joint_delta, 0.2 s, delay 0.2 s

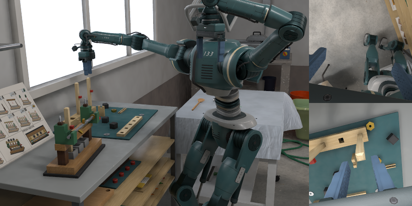R joints 119 66 -113 54 -82 100 33, 462 -592 248, -1 0 -100, -72 -69 0, 36. L joints -6 124 45 110 -43 107 -137, 299 297 420, 0 0 -100, 0 -100 0, 110. Torso joints 408. Base. Camera 1144 1370 613, -47 -84 -26, -87 50 -2

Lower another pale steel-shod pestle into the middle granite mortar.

R497506487508505483500500
